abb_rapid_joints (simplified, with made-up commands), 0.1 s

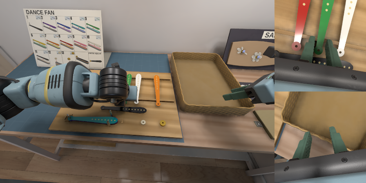R joints 6 115 20 125 -81 41 12, 489 -310 121, 42 29 -86, 56 -83 -1, 39. L joints 107 28 -82 117 -130 95 85, 514 75 39, 48 -1 -88, -1 -100 0, 24. Torso joints 336. Base. Camera 215 5 433, 65 4 -76, 6 -100 0
T_ROB_R: MoveAbsJ [6.4,115.2,20.2,125.3,-81.3,40.9,12.1], v10, fine, tool0;
T_ROB_R: g_MoveTo 39.5;
T_ROB_L: MoveAbsJ [106.8,27.8,-82.0,117.4,-130.1,94.5,84.5], v10, fine, tool0;
T_ROB_L: g_MoveTo 23.8;
Set_torso [335.9];
Set_base [0.0,0.0,0.0];

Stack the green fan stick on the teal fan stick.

T_ROB_L: MoveAbsJ [106.4,27.9,-82.3,117.3,-130.7,94.2,84.6], v40, fine, tool0;
